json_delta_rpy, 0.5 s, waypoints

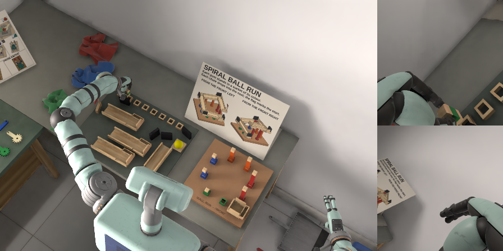R 456 -461 1043, 49 29 -82, 71 41 57, 81, tips 13 -10 103, 18 89 104, 3 90 105. L 602 516 840, 0 1 -100, -100 0 0, 4, tips 13 -26 104, 13 -50 105, 6 -37 55. Base. Camera -203 -299 2501, 42 25 -87, 53 -85 1

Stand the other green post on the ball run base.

{"right": {"position": {"x": 0.5, "y": 0.0, "z": 0.0}, "rotation": {"roll": 0.1, "pitch": -0.3, "yaw": 0.0}, "thumb": {"thumb_x": -0.1, "thumb_y": 0.1, "thumb_z": 0.0}, "index": {"index_x": 0.1, "index_y": -0.1, "index_z": 0.0}, "middle": {"middle_x": 0.0, "middle_y": -0.1, "middle_z": 0.0}}, "left": {"position": {"x": -36.8, "y": -119.4, "z": 12.2}, "rotation": {"roll": -0.5, "pitch": 0.1, "yaw": 0.2}, "grip": 0.00, "thumb": {"thumb_x": 1.1, "thumb_y": -13.3, "thumb_z": -4.3}, "index": {"index_x": 2.0, "index_y": 11.4, "index_z": -4.2}, "middle": {"middle_x": 0.0, "middle_y": -0.5, "middle_z": -1.6}}, "base": {"forward": 0.2, "left": -0.5, "turn_left": 0.0}}
